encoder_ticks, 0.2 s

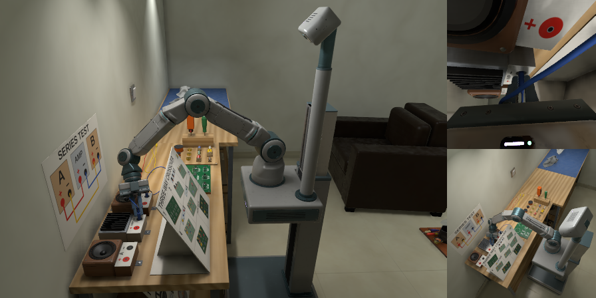R joints -10 50 -1 84 48 65 -129, 598 237 69, -22 64 -73, -94 -33 0, 11. Torso joints 535. Base. Camera 319 1203 779, -4 -91 -42, -100 4 1
1940,2621,2040,2998,2594,2791,579,11,535,0,0,2048

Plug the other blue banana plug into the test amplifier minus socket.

1940,2620,2040,3001,2595,2790,578,26,535,0,0,2048
